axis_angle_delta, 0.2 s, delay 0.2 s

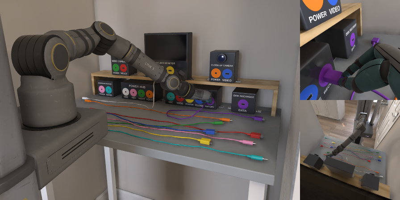R 631 -331 47, 76 -12 -63, -14 -99 1, 0, tips 13 32 105, 13 48 107, 5 38 53. Base. Camera -433 -444 363, 91 32 -28, 32 -95 -3

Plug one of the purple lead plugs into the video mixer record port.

position: -1.9 0.4 2.4; rotation: 0.52 -0.65 0.55 0.1; gripper: 1.1; thumb: 0.0 -0.9 0.0; index: 0.0 0.8 -0.1; middle: 0.0 0.0 0.6
base: 0.0 0.0 0.0
